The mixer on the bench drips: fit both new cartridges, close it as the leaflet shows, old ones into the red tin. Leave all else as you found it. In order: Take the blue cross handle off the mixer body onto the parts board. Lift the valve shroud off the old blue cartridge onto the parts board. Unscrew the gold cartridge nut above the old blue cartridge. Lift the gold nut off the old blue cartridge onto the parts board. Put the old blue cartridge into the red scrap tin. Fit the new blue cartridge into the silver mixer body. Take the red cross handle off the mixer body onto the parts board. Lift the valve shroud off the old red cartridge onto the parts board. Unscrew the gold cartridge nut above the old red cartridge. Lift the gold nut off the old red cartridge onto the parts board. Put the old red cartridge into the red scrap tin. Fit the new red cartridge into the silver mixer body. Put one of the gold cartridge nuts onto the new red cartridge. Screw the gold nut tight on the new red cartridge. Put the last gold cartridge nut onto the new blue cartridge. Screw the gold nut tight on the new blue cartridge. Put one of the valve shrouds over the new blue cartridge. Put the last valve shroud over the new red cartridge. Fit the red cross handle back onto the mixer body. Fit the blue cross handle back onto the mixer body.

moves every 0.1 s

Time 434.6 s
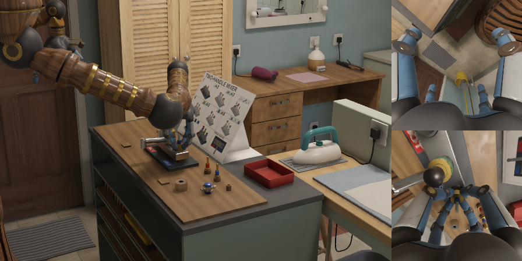C521 R487694739500600500578500437026t500478679i524500678m500524679r477500678e480628635 L360649820500600500543500410196t500610679i610500679m500390679r390500679e265621818

R500498498500483500500t500516491i479500488m500478488r520500488
R500498498500473500500e505489500
R501498498502463500500t500516492i480500489r520500489
R502498497506459501500r519500489e505490487
R502498496510460502500m500479489
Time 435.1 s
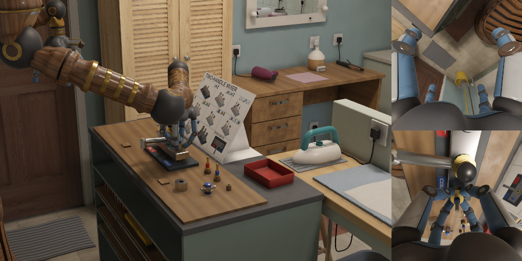C521 R487694739498600503599502489027t500477679i524499678m501524679r477500678e482623632 L360649820500600500543500410196t500610679i610500679m500390679r390500679e265621818

R502498495512459501500i480501489e501499476
R502498496511457500500m499479489r518500490e502496480
R501498497508455497500e504491489
R501498498506453494500t500515492i478502487m497479489r516499492
R501498499505453493500e505487499
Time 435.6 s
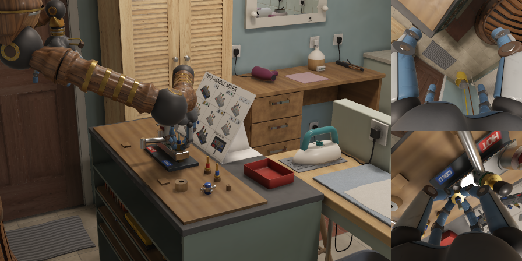C521 R487694738493599515574495567026t500478679i525500679m502525679r479501677e484620624 L360649820500600500543500410196t500610679i610500679m500390679r390500679e265621818

R501498499504453493500
R501499499504452492500e505486502
R501499499505452492500i479499488m498476487
R500499499505453493500e505487501
R500499499505453493500
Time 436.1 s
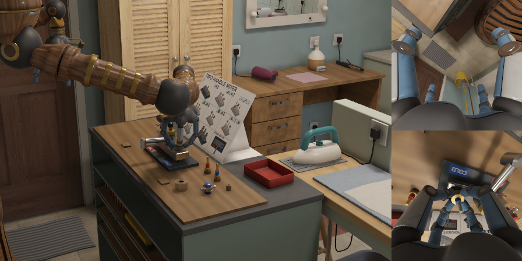C521 R487694738492599515491484598027t500479678i524502678m500526680r477501678e486612624 L360649820500600500543500410196t500610679i610500679m500390679r390500679e265621818

R500499499504453493500
R500499499504453492500m500475486r519498490e503489502
R500499499505453492500
R499499499505454493500e503489501
R499499499504455494500t500512494i482497491m502475486r520499489
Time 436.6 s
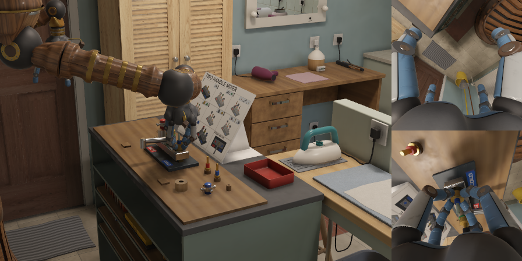C521 R488694738493599515415486551026t500479678i522502677m498526680r476500679e488606625 L360649820500600500543500410196t500610679i610500679m500390679r390500679e265621818

R499499499504455493500
R499499498504455493500e502492502
R499499498504456493500t500513493i483497491r521501488
R499499498505456493500
R500500498505455494500e501495500
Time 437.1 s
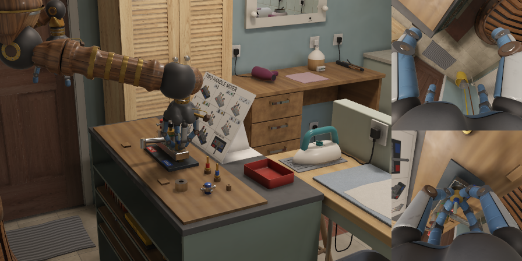C521 R488694739493599515406498467026t500478679i522500677m499524679r476499679e489602626 L360649820500600500543500410196t500610679i610500679m500390679r390500679e265621818

R500500498504455493500t500515492i484499492m503478487r521502488
R500499498504457493500e502492504
R500499498504460494500
R500500498503468495500i485500493m502480489r521503488
R500500498502479496500t500514493i486500494m502482491r519503489
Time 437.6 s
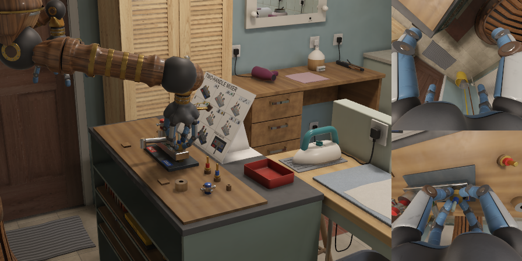C521 R487694739492599515457510410026t500477680i522499677m499522678r476499679e490598627 L360649820500600500543500410196t500610679i610500679m500390679r390500679e265621818

R500499498502489498500t500507497i494500498m501492497r509501496
Rt500500499i500501500m500501500r499500500
R500499498t500499499i500501499r499500500
R500499498t500499499i501501499m500502500r499500500
R500498498t500499500i502500500m500502500r499500500
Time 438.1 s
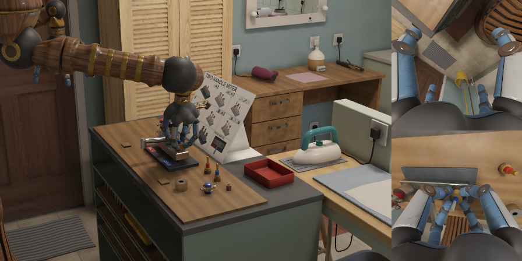C521 R488694738492598516466512407031t500474680i524499677m499524678r473498680e490598626 L360649820500600500543500410196t500610679i610500679m500390679r390500679e265621818

Rt500497500i504500500m500504500r497501499
R500497498500504501500t500494499i507500501m500505500r495501499
R500496498501511503500t500496499m501504500r496501499e500499498
R500495498501522505500i503501502r498501500
R499495498500533507500i501501501m501502501
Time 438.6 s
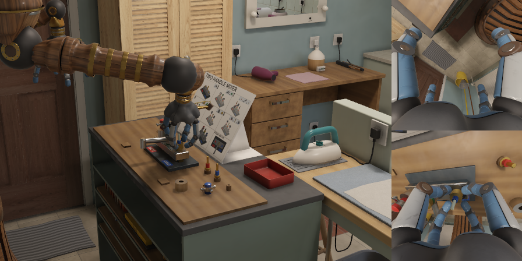C521 R488692738491598518449511415041t500469679i531499678m500529678r469499679e490598624 L360649820500600500543500410196t500610679i610500679m500390679r390500679e265621818

R499497498498539508500
R500498499497543509500e499505500
R500499499496544509500
R499499499496544509500
R499499498496544509500e498509500
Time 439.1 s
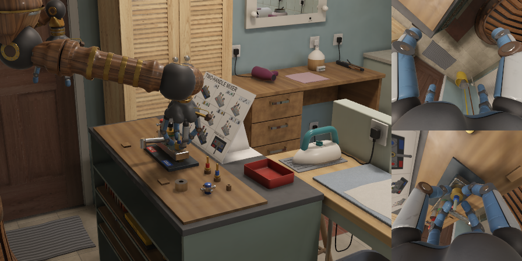C521 R488691738490598520402494480042t500469679i531500679m500531679r469500679e489602622 L360649820500600500543500410196t500610679i610500679m500390679r390500679e265621818

R500499498495545509500
R499499499495545509500e498508501
R499500499496544509500
R500499499496544508500e498507501
R500499499496544509500
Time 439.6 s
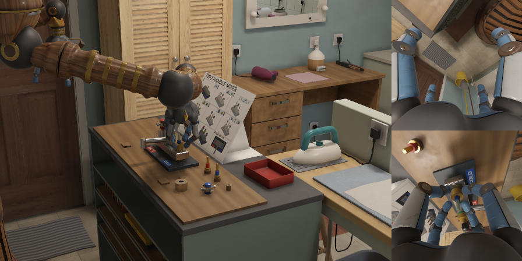C521 R488691738491598520424480562042t500469679i531500679m500531679r469500679e488606621 L360649820500600500543500410196t500610679i610500679m500390679r390500679e265621818

R499500499496544509500e498508502
R499500498495544509500
R499499499496544509500
R499499499496545509500e497510501
R499500499496545509500
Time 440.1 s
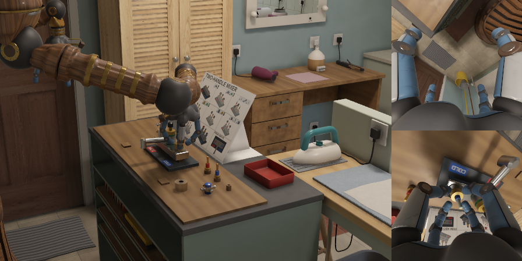C521 R488691738490598520494480598042t500469679i531500679m500531679r469500679e486612621 L360649820500600500543500410196t500610679i610500679m500390679r390500679e265621818

R500499499496545509500e497509502
R500499498495545509500
R500499498495546509500
R499500499496547509500e495513501
R499500499496546509500
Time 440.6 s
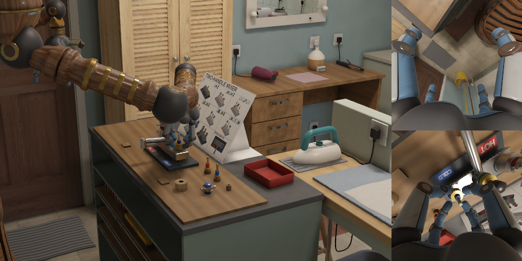C521 R488691738491598520581496559042t500469679i531500679m500531679r469500679e484618620 L360649820500600500543500410196t500610679i610500679m500390679r390500679e265621818

R499499498496546509500e495513502
R500499499496547509500
R500500499495547509500e495512503
R499501499495546509500
R499503499495543508500
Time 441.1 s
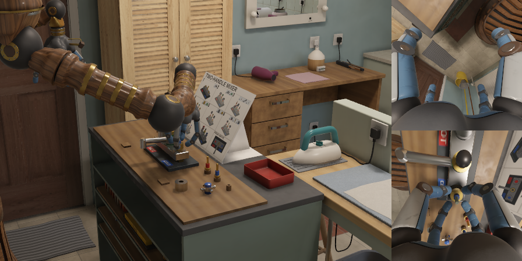C521 R488692738491598519595515472042t500469679i531500679m500531679r469500679e481626621 L360649820500600500543500410196t500610679i610500679m500390679r390500679e265621818

R499505500495539506500t500502500i498500500m500497500r502500500e494513506
R499504499496529504500t500505500i495500500m500494500r505500500e497507506
R499502499498518503500t500505500r505500500e498504504
R499501499499509501500t500505500i495500500m500494500r505500500
Rt500499500i495500500m500494500r505500500
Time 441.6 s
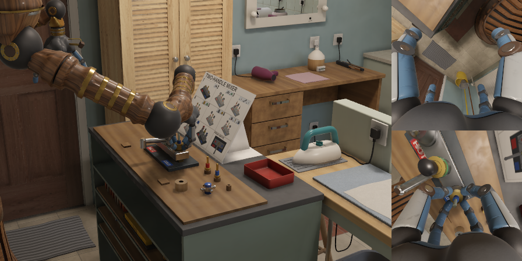C521 R488694738491598517570518431032t500473679i526500679m500525679r474500679e479630623 L360649820500600500543500410196t500610679i610500679m500390679r390500679e265621818

Rt500499499i495500500m500494499r505500500
Rt500504499i497500499m500496498r503500499
R499500499500499500500t500511496i490500494m500490494r510500494
R499500499501493499500t500515493i483500490m500483490r517501490
R500499499502485497500i483500490m500482490
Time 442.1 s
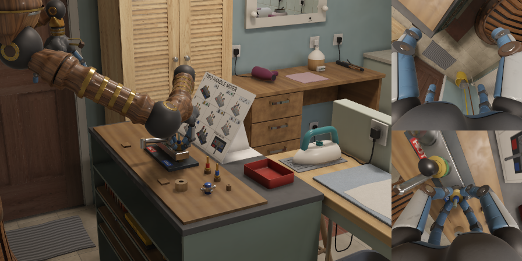C521 R488694738492598517573518434028t500474679i524500678m500522679r477500678e479630623 L360649820500600500543500410196t500610679i610500679m500390679r390500679e265621818

R500499498502475495500t500512494i484499492m500483491r516500492
R500499498503465494500i485500492r515499492e507486501
R500499498504458493500t500511495m499484492r514499493
R500499498504454492500m499485492
R500499498504453492500r513499494e507484501
